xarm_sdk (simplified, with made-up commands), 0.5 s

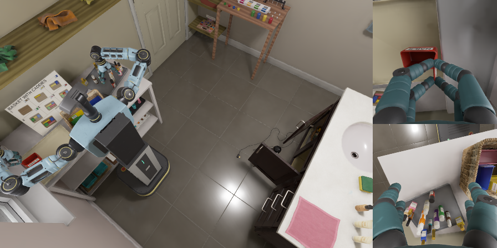R 371 -325 1033, -6 1 -100, 20 98 0, 112, tips 19 -66 131, 19 66 131, -19 66 131, -19 -66 131. L 438 486 958, 0 0 -100, 15 99 0, 0, tips 19 4 130, 19 -8 131, -19 -6 130, -19 6 130. Base. Camera -699 122 2210, 28 -34 -90, -81 -59 -3
right.set_servo_cartesian([371.5, -324.9, 1033.0, 180.0, -3.6, 168.6])
right.set_gripper_position(850)
right.move_thumb(18.6, -65.9, 131.1)
right.move_index(18.6, 65.7, 131.2)
right.move_middle(-18.6, 65.7, 131.2)
right.move_ring(-18.6, -65.8, 131.2)
left.set_servo_cartesian([438.0, 486.1, 957.6, 179.8, 0.0, 171.5])
left.set_gripper_position(0)
left.move_thumb(18.5, 4.3, 129.9)
left.move_index(18.6, -7.9, 130.5)
left.move_middle(-18.6, -6.5, 130.4)
left.move_ring(-18.6, 5.9, 129.7)
base.move(0.0, 0.0, 0.0)

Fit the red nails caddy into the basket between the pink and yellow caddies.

right.set_servo_cartesian([371.5, -325.1, 1032.9, 179.9, -3.6, 168.6])
right.move_thumb(18.6, -65.8, 131.2)
right.move_ring(-18.6, -65.7, 131.2)
left.set_servo_cartesian([433.5, 406.3, 1050.9, 180.3, 0.2, 143.4])
left.move_thumb(18.5, -20.4, 113.5)
left.move_index(18.6, 29.5, 101.8)
left.move_middle(-18.6, 29.4, 101.7)
left.move_ring(-18.6, -28.4, 103.1)
